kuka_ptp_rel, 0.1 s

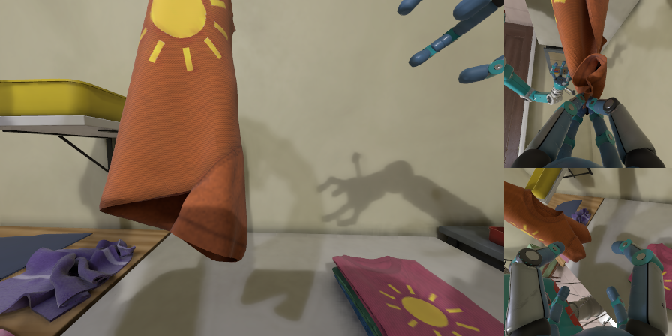R joints 94 95 -64 122 -43 48 -24, 398 -189 422, 28 76 -58, -19 -55 -81, 86, tips 0 -49 123, 50 0 123, 0 50 123, -50 0 123. L joints 153 69 -109 87 -19 63 105, 407 101 619, 26 -72 -64, 58 65 -49, 1, tips 0 4 122, 8 0 127, 0 -10 125, -6 0 127. Torso joints 405. Base. Head 3 6. Camera 169 5 301, 99 5 -10, 5 -100 0

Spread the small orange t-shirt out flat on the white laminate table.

R: PTP_REL {A1 -0.24, A2 0.21, A3 -0.07, A4 0.20, A5 0.12, A6 -0.39, A7 -0.05}
R: GRIP(86.0)
L: PTP_REL {A1 -0.06, A2 -0.13, A3 0.03, A4 -0.18, A5 0.03, A6 0.04, A7 -0.03}
L: GRIP(0.0)
